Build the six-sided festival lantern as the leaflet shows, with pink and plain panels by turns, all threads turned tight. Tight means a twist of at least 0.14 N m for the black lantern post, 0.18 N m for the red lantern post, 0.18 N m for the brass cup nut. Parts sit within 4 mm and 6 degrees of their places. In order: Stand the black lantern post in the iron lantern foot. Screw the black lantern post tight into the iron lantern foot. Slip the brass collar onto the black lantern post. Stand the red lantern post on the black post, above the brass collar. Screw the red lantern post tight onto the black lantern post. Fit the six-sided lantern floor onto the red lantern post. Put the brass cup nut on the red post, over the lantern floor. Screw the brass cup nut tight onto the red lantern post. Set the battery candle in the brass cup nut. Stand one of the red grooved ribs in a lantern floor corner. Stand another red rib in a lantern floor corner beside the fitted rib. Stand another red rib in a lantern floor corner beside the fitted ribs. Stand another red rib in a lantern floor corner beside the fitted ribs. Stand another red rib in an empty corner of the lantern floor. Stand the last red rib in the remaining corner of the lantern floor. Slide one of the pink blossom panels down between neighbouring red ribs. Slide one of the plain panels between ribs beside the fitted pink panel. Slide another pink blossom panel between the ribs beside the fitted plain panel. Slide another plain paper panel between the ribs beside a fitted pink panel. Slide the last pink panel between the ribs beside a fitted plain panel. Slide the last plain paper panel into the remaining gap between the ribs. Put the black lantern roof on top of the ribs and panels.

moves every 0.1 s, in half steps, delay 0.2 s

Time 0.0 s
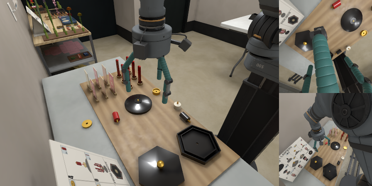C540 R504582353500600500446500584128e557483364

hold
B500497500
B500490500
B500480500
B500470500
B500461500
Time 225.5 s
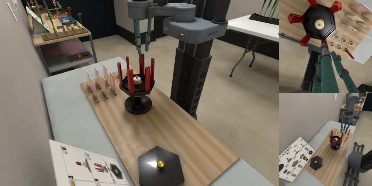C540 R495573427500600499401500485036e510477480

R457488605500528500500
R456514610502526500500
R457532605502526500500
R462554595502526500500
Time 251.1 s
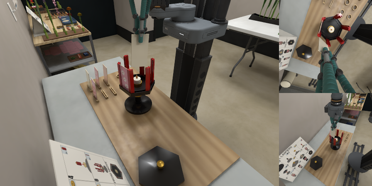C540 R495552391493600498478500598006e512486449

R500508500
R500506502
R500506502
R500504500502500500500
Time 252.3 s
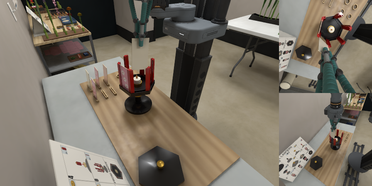C540 R495556390493600499479499598006e512487448

R494506501501500496500
R490516499501500492500
R490532498501500490500
R492546499501500492500e481526495
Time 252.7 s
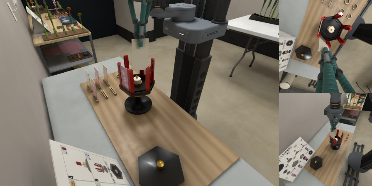C540 R494557390496600500479499598006e510488447

R496562501
R500574500
R500580500
R500578500
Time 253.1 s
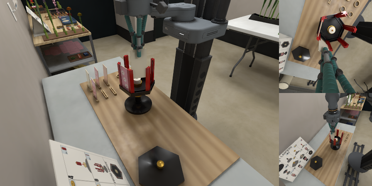C540 R493570390500600501479499598006e507494446

R500564500
R500548502
R500534502
R500524500
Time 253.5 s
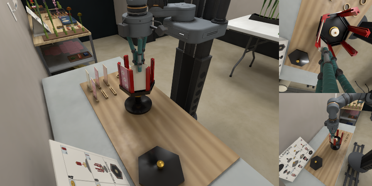C540 R493584390500600500479499598006e507499446

R500512500
hold
R500502500
hold
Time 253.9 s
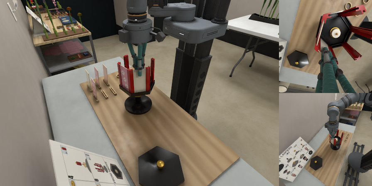C540 R493587390500600500479500598006e506500446

R500502500502502500514
hold
R500502500500500500500
hold
hold
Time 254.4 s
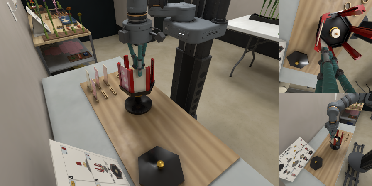C540 R493587390500600501480499598015e506501445

hold
hold
R500488500500500500506
R496472501500498500500
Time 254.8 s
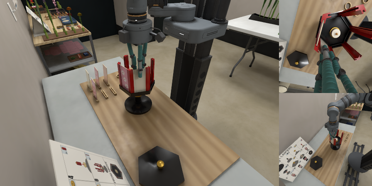C540 R493587390500600500479500598020e506500446

R485454506500488500500
R470444513500474500500
R445454524500458500500
R424474534500444500500
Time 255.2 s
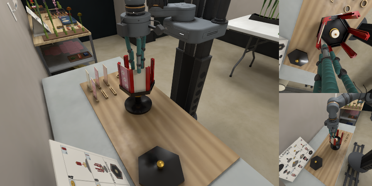C540 R490578391500600500470500595026e505496447

R413490539502438500500
R411498540502438500500e457506521
R413502537500438500500e457508521
R415510539500436500500e456512519
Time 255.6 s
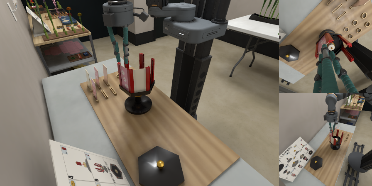C540 R473575399500600500433500574026e497495452

R418522536500436500500
R420536536500436502500
R428552533500436502500
R434562530500436500500
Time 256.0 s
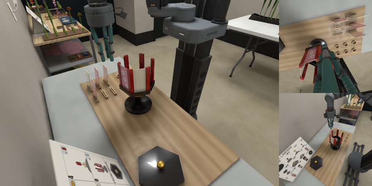C540 R455579407500600500406500535026e487498456

R437568528500438500500
R437568526498438502500
R439568525498438502500
R441568527498440502500
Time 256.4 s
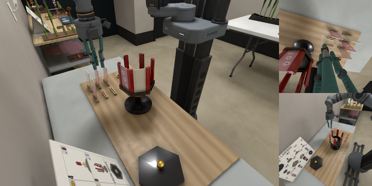C540 R443592413501600501400501495026e480504456

R447562524498446500500
R456552519500456500500
R471538510500472502500
R486528504500486502500
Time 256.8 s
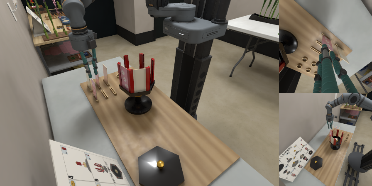C540 R430607419501600500413501452026e470515457

R496514503498494502500
hold
hold
hold
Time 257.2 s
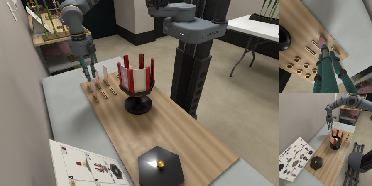C540 R428610420500600500416500445026e469517457

R502506502497500505500e506498513
R507514505495500509500e516496524
R509530507494500511500
R507542505494500511500
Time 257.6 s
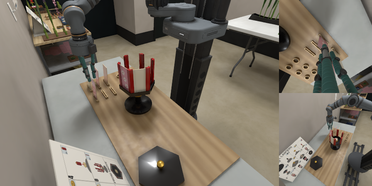C540 R429612420497600498416496446026e471517460

R502542502
R500532498
R498518498498500500500
hold
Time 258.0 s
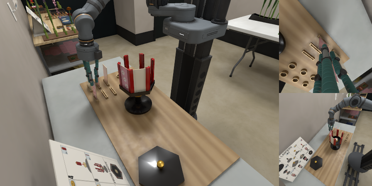C540 R430620421492600496417491446026e472520461

R500498502
hold
R500500500500500500474
hold
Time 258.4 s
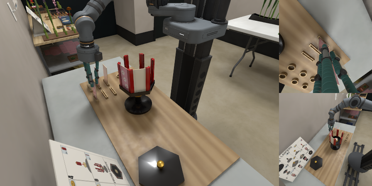C540 R430621421492600495417490446026e472520462

R500500500
hold
hold
hold
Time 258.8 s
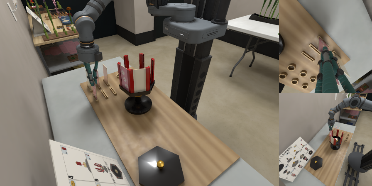C540 R430621421492600495417490446008e472520462

hold
hold
hold
hold
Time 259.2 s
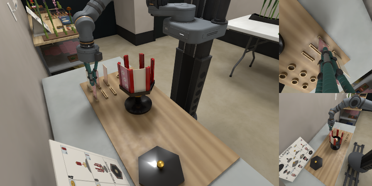C540 R430621421492600495416490446007e472520462

R502488500
R502474502
R504448501
R510428502500502500500
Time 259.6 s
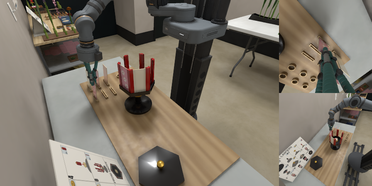C540 R430619421492600495417490446006e472520462

R524408498502508498500
R538398496501514496500
R551396490501520496500
R561400487501526496500
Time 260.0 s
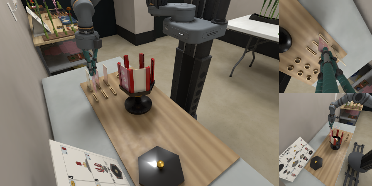C540 R433603421492599495415490449006e476510464

R564402482501528494500e541452502
R564402484501528494500e539458504
R562404485501528494500
R564404484499528494500
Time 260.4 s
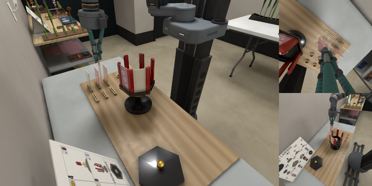C540 R447578417493600496406492468006e487494467

R566404482499528496500
R568406484499528496500
R576416481499530494500
R588432479499530494500
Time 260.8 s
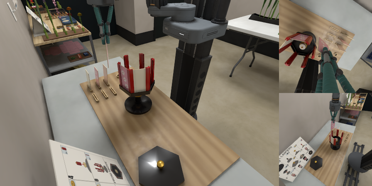C540 R459560414495600495401494486006e493487467

R601458475499530496500
R611482473499530496500
R613500473499528496500
R609510474499526494500
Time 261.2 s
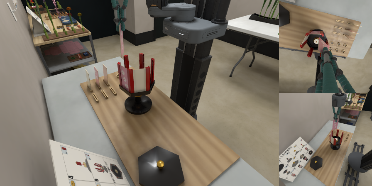C540 R479548410496600495400497508006e503480467

R595512476497524496500
R578512480497520496500
R551512488497512496500
R527514494498506498500
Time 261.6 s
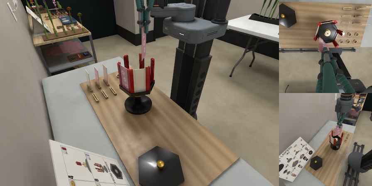C540 R502550404497600494404499528006e514478466

R510510499
R502506500
hold
hold
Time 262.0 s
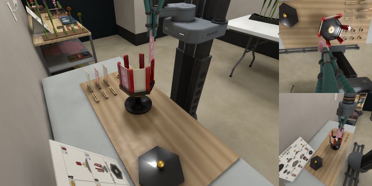C540 R506552403497600493405500531006e515479466

hold
R500502500502500502500
R502504498
R504508497502500502500e501512494
R502508498e501508496
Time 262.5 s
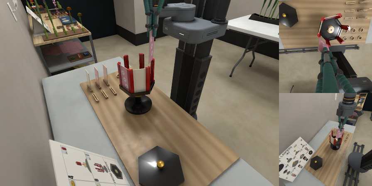C540 R506553403497600494405499531006e515479465

R500508502e500504502
R500506500
R502504500500500502500
R502504502
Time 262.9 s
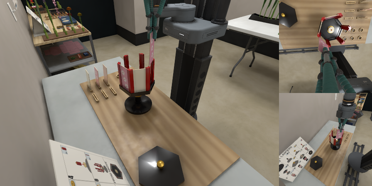C540 R506554402496600495405498531006e515480465

hold
R500504500
R500506500
R500506500
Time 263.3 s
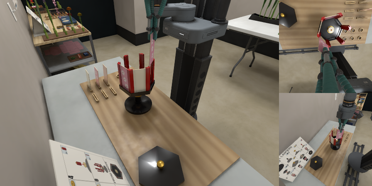C540 R507555403496600495405497531006e516480465

R500504500
hold
hold
hold
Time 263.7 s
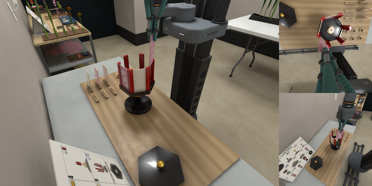C540 R506556403496600495405497531006e516481465

R497504496504500497500
R495514493507500495500
R493530491507500495500
R495546493505500495500
R498562498
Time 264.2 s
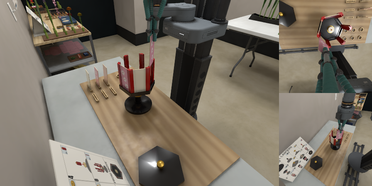C540 R506558402498600498405499531006e514483461

R498576500500500500500
R500580500
R500578500
R500564500
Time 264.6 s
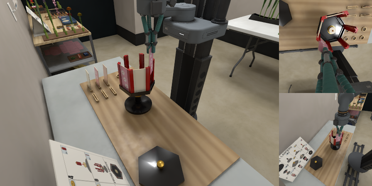C540 R505572401499600501405499530006e513488457

R500548502
R500534500
R500524500
R500512500
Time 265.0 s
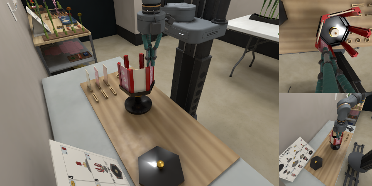C540 R505585401500600500405499530006e513492455

hold
hold
hold
R500504500500500500514
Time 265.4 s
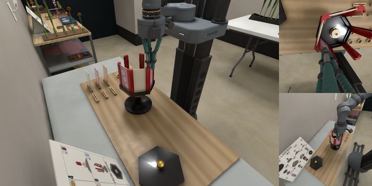C540 R505587401500600500405500531006e513492455

hold
hold
hold
R500498500
hold
